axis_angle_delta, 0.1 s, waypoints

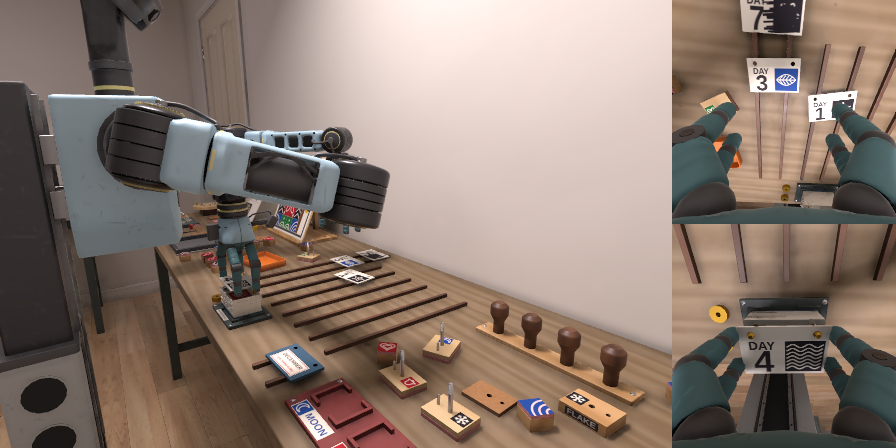R 227 -27 75, 0 0 -100, -1 -100 0, 85, tips 19 -51 131, 19 51 131, -19 51 131, -19 -51 131. L 544 89 125, 0 1 -100, 5 -100 -1, 94, tips 19 55 131, 19 -55 131, -19 -55 131, -19 55 131. Base. Camera 7 -795 357, 50 84 -22, 85 -52 -4

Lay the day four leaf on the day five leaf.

right position: 0.0 0.0 -0.4; rotation: 0.68 -0.73 -0.05 0.4; gripper: 7.0; thumb: 0.0 0.6 0.1; index: 0.0 -1.2 0.1; middle: 0.0 -1.0 0.1; ring: 0.0 1.0 0.1
left position: 0.0 0.0 0.0; gripper: 9.5; thumb: 0.0 0.0 0.0; index: 0.0 0.1 0.0; middle: 0.0 0.1 0.0; ring: 0.0 0.0 0.0
base: 0.0 0.0 0.0
